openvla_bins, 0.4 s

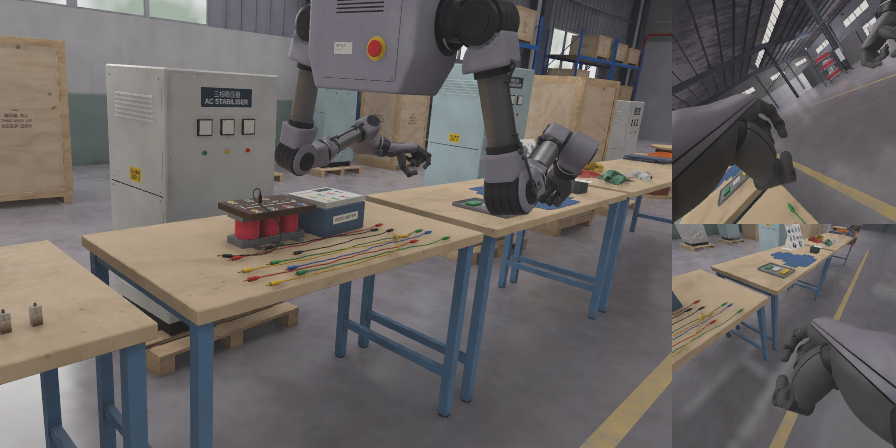R 543 -50 1488, -52 77 38, 51 -8 85, 10, tips 16 29 108, 22 64 110, 5 43 74, -11 40 66, -27 38 60. L 280 -171 1756, 55 79 26, -82 57 2, 10, tips 16 -29 109, 22 -64 110, 5 -44 74, -11 -40 66, -27 -38 60. Base. Camera 552, 7 -96 -26

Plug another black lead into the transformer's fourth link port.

128 128 128 128 128 128 26 128 128 128 128 128 128 128 128 128 128 128 128 128 128 128 128 128 128 128 128 128 27 128 128 128 128 128 128 128 128 128 128 128 128 128 128 128 114 160 144
